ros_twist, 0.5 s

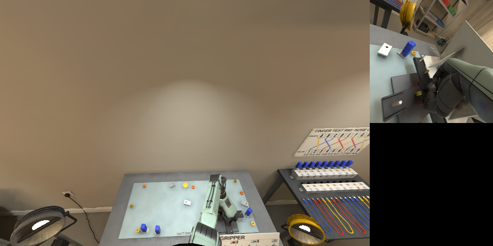R 467 -230 86, -10 10 -99, -71 -71 0, 11, tips 22 35 129, 24 77 131, 8 53 91, -13 49 82. Base. Camera 117 7 1068, 80 5 -60, 7 -100 0

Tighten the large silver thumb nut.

twist: {linear: {x: 0.000, y: 0.000, z: 0.000}, angular: {x: 0.00, y: 0.00, z: 0.00}}
gripper: {position: 0.013}
thumb: {thumb_x: -0.030, thumb_y: 0.001, thumb_z: 0.000}
index: {index_x: 0.032, index_y: -0.003, index_z: -0.001}
middle: {middle_x: 0.000, middle_y: 0.000, middle_z: 0.000}
ring: {ring_x: 0.000, ring_y: 0.000, ring_z: 0.000}
cmd_vel: {linear: {x: 0.000, y: 0.000}, angular: {z: 0.000}}
